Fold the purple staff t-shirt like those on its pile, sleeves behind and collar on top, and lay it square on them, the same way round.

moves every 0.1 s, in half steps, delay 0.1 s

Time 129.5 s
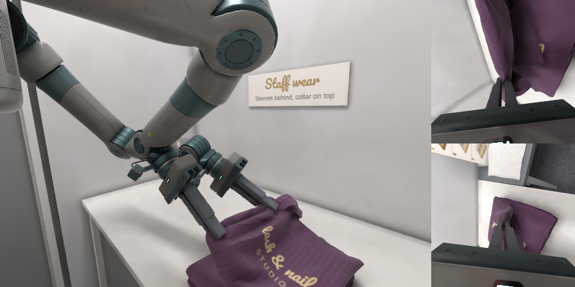C510 R503569354558570460453570554007e510474329 L539571384577557470460579546008e416533451

R484516513 L485514517496502500500
R479522519499500498500 L480520521496504500500
R476530522 L477526524496504500500
R473534525497500497500 L474530527496506500500e487486537
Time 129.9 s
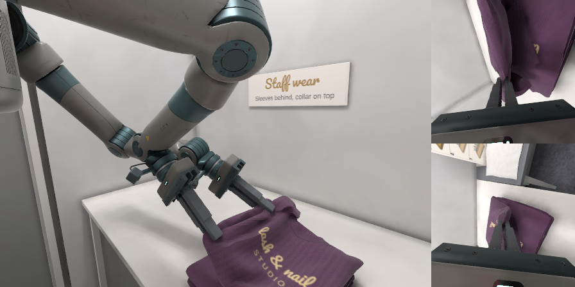C510 R501572356558570459453570554007e508476332 L537573386576557468460580545008e413533453

R473538525 L474534527494506500500e487486537
R473538525497500497500 L476536527494506500500
R475540523 L475538525493506503500
R476540520497498497500 L477536524494506500500
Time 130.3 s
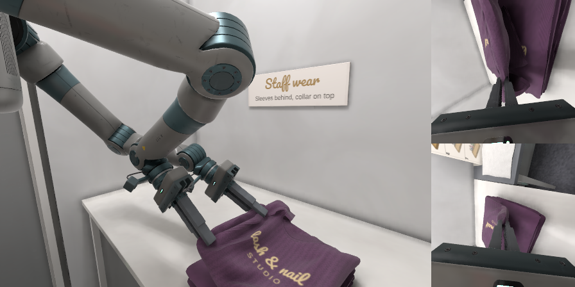C510 R497578360559569458454572553007e503483338 L533579391575556464461581544008e410531459

R477540518 L478536521494506500500
R481536516497500497500 L481534518494506500500
R484532513 L484528515
R487524510499500498500 L488520509496504500500
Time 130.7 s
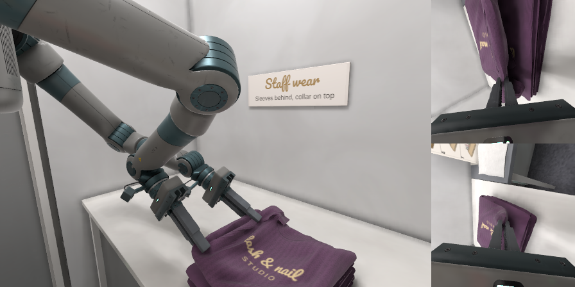C510 R493585364561567457455573551007e498489343 L530585395573555459462582543008e408529463

R491516504499500498500 L491514506
R494510500 L495508504
hold
R497500499
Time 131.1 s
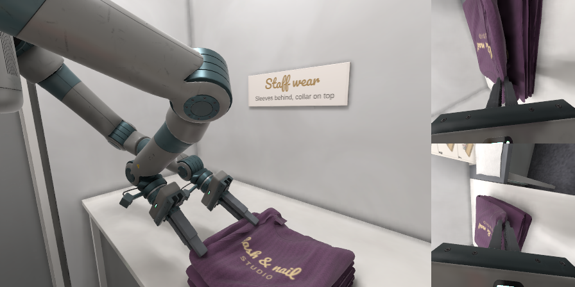C510 R492589365561566456456574550007e496492345 L528589396572554457463583542008e408528465

hold
hold
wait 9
R499498498500500500509 L497498499500500500510
R497500499 L497498499500502500508
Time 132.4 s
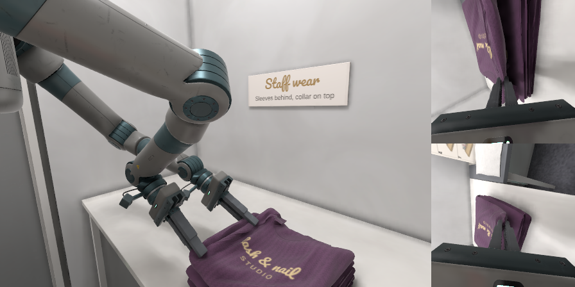C510 R492589365561566457456574550007e496492345 L528589397572554457463583542008e408528466

R496502500500500500511 L496500500498502501506
R494502502 L494502500499504503500
R494502502 L492504501499504503500
R491504506501500502500 L490504506499504503500
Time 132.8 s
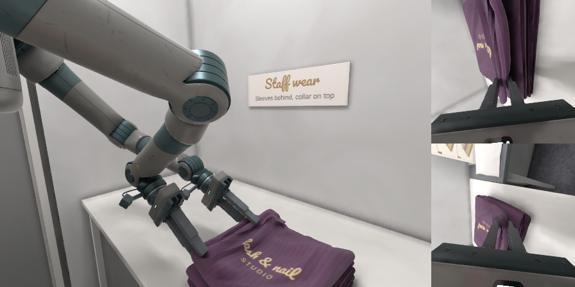C510 R491589366561566456456574550024e495493346 L528589397571554456463583542025e409527467

R488506509503500501500 L487504510501504504500
R484506515503500503500 L482504515501504504500
R481506518503500503503 L479504519502504506503
R478504520503500503500 L476504522502504506500
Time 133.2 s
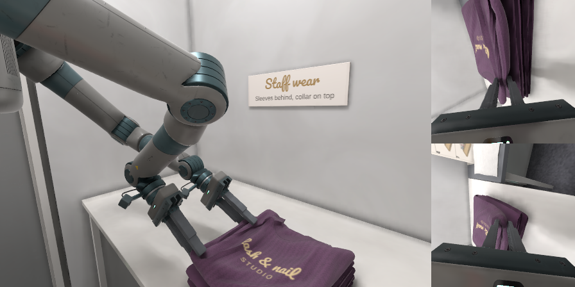C510 R490590367561567457455573551024e494493347 L526590399569556454462582543025e410524470

R476504522503500503500 L476502522502504506500
R476502522506500504500 L475502523502504506500
R477500524506500504500 L475500523504502505500
R475498525506500504500 L473500524505502507500
